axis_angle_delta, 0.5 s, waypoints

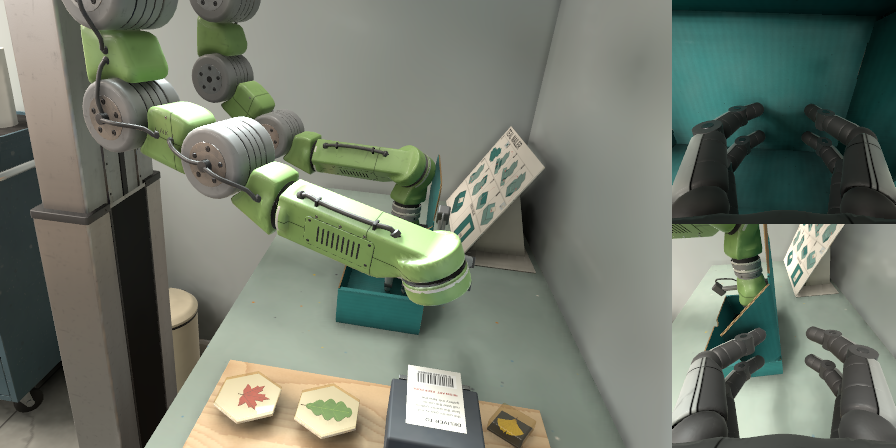R 551 -118 986, 10 88 -46, 99 -11 0, 44, tips 18 -27 146, 18 33 146, -18 33 146, -18 -32 146. L 500 80 839, 1 -4 -100, 1 100 -4, 45, tips 18 30 147, 18 -31 147, -18 -31 147, -18 30 147. Base. Camera 468 -868 1381, -11 91 -41, 99 15 7

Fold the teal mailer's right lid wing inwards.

right position: -1.6 2.5 -0.1; rotation: -0.07 0.04 1.00 5.4; gripper: 5.4; thumb: 0.0 -1.0 0.1; index: 0.0 0.0 0.0; middle: 0.0 0.0 0.0; ring: 0.0 0.0 0.0
left position: -0.3 0.1 -1.4; rotation: -0.89 0.38 -0.25 1.8; gripper: 4.9; thumb: 0.0 0.4 0.1; index: 0.0 0.0 0.0; middle: 0.0 0.0 0.0; ring: 0.0 0.2 0.2
base: 0.0 0.0 0.0
